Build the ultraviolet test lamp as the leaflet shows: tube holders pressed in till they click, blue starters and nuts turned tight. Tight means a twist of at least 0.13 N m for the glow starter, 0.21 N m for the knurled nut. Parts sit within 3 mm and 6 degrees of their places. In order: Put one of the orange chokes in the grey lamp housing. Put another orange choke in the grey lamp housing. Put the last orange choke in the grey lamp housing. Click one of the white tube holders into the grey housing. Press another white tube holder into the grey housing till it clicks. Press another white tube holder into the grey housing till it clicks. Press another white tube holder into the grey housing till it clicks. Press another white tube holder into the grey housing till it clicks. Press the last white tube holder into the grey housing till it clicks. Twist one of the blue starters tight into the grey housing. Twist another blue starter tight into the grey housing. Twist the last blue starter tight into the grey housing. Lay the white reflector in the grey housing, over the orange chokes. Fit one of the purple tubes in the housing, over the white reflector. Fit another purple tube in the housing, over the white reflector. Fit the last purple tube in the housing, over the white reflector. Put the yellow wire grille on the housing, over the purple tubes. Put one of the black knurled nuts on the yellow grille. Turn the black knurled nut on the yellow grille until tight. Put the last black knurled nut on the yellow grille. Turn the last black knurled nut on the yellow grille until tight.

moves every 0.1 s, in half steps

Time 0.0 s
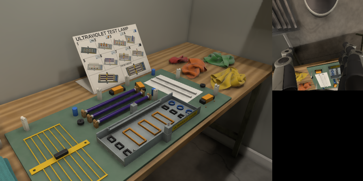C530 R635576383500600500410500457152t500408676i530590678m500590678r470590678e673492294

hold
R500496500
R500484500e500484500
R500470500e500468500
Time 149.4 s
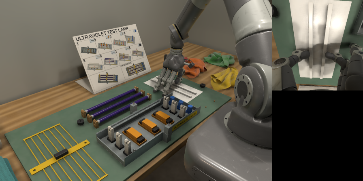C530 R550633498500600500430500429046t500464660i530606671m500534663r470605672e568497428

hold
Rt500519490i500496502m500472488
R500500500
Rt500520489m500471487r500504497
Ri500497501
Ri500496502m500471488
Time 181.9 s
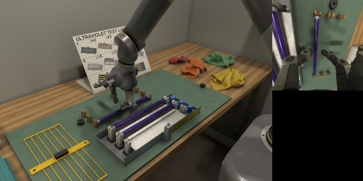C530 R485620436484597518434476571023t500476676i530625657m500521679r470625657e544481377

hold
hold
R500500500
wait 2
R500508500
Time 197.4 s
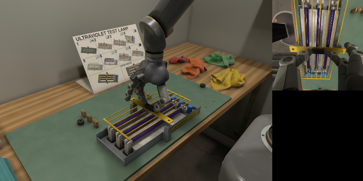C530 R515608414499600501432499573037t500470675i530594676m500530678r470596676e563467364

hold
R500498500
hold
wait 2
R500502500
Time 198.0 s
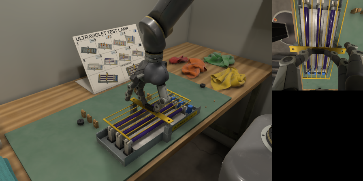C530 R515608414499600501432499573037t500470675i530594676m500530678r470597676e562467364

R502508501
R502514501
R502518501
R500516500
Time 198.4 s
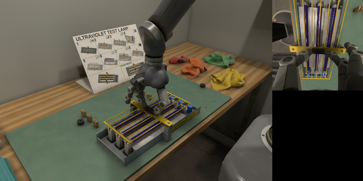C530 R515611414499600501432499573037t500470675i530594676m500530678r470597676e561468366

R500512500t500522492m500465486
Rt500508498m500487497
Rt500499500m500501500
Rt500498500m500502500
Rt500497500m500503500
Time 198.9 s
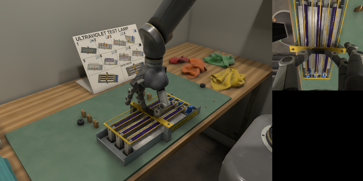C530 R515613414499600501432499573042t500468675i530594676m500533678r470596676e560469367

Rt500496500m500503500
Rt500494500i500514493m500503500r500514492
Rt500496500i500520489m500502500r500517490
Rt500497500i500522486r500516490
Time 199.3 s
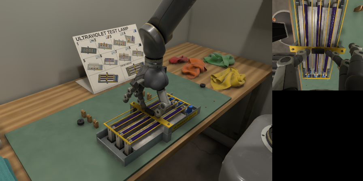C530 R515613414499600501432499573050t500463676i530609669m500536678r470610669e560469367

Ri500516489r500514489
Ri500511491r500512491
Ri500506495r500509493
Ri500502498r500505496
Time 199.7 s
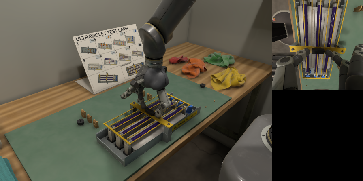C530 R515613414499600501432499573051t500462676i530621661m500536678r470624658e560469367

hold
Ri500505496
hold
R500492500i500503497
R498482499
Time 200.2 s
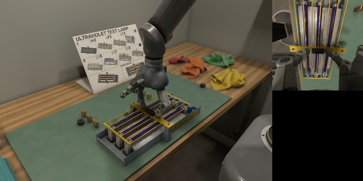C530 R515612414499600501432499573051t500462676i530624657m500536678r470624657e560469366

R485470501
R465466502500498500500t500504500m500496500
R432476505500496500500m500495500
R406486509500496500500t500504500m500495500
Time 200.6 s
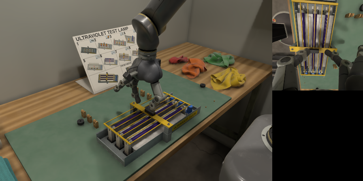C530 R507606415499600501431498572046t500464676i530625657m500533678r470624657e559469365

R388494511502494501500m500496499
R379498512501494503500t500510498i500495504m500485496r500497502
R375500510501494503500t500502500i500500501m500496499r500500499
R374500512503492503500t500508498i500496504m500489497r500498502
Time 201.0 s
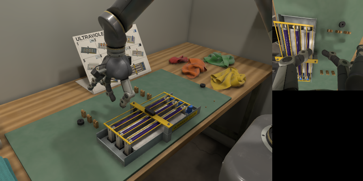C530 R481605418499600501428498569029t500470675i530622659m500523676r470622659e545477370

R375500510503492503500t500497501i500503498m500507502r500503498
R380502510502494505500t500497501
R396512512502494505500i500502498
R418524509
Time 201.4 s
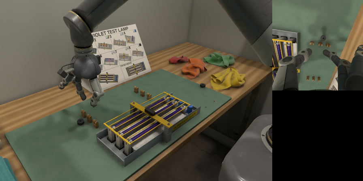C530 R457605420497600503424496565036t500469675i530624658m500528677r470624657e531489374

R447540505501498503500
R475556504501498503500i500503498
R492560504
R499556502i500502498
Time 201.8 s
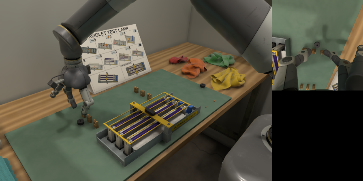C530 R447617421497600503423496564038t500468676i530624658m500530678r470624658e523498377

R502542501
R503526499
R500510500
hold
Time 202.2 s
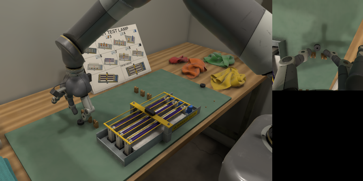C530 R447624421496600503423495564038t500468676i530625656m500530678r470624658e522501378

hold
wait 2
R500508500500502500500
R498516499500504500500
R498528499500504500500
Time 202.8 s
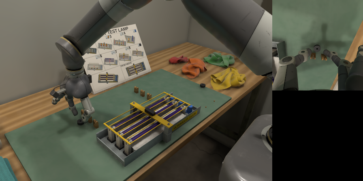C530 R447625421496600503424495565038t500468676i530625656m500530678r470624658e521502378

R500532500500504500500t500504500m500497500
R500526500m500496500
R500514500t500505500m500496500
R500506500t500504500m500496500
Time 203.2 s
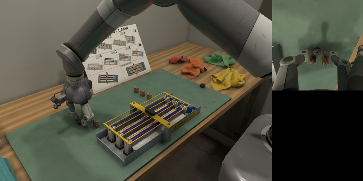C530 R446631421496600503426495567033t500471676i530625656m500527678r470624658e519505379

Rt500504500m500496500
Rt500504500m500496500
Rt500504500m500496500
Rt500501500m500499500
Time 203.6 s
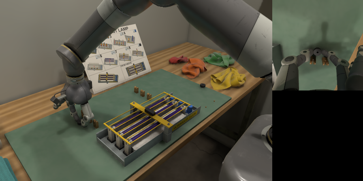C530 R446631420496600503426495567026t500474676i530625656m500523678r470624658e519505379

Rt500510497i500496504m500483494r500499501
Rt500521491i500493506m500467484r500495504
R500500500t500529487i500493506m500458477r500491507
R500496500t500529487i500492506m500460478r500492507
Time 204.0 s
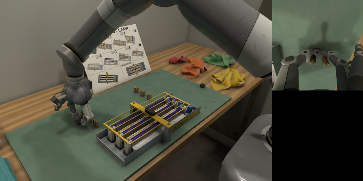C530 R446631420496600503426495567021t500476675i530619662m500520677r470619662e519505379

R500486500t500529487i500492506m500459478r500492506
R500474500i500492506r500492506
R502456501i500492505r500492505
R502438501i500492505r500493505
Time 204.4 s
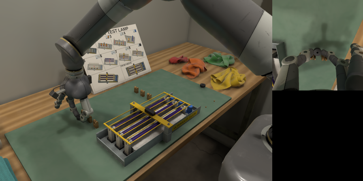C530 R446623421496600503425495567021t500476675i530608669m500520677r470608670e521502378

R506426500500502500500i500492505r500494504
R514426497501504498500i500492505
R538440490501508498500r500501499
R561458484500514500500r500501499
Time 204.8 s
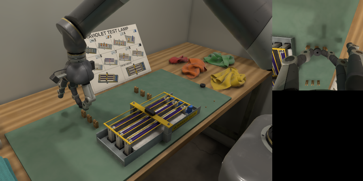C530 R452609419496600504429494570021t500476675i530600675m500520677r470605672e527492374

R588476479498522499500
R607490475498526499500r500497501
R613498470499528497500
R615500469499528497500r500496502
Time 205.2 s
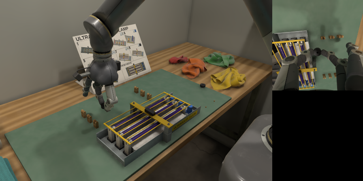C530 R473607414496600504442494581021t500476675i530599675m500520677r470602673e540478367

R617500470499528497500r500495503
R617500470498528499500
R615500469501528498500
R615500469499528497500
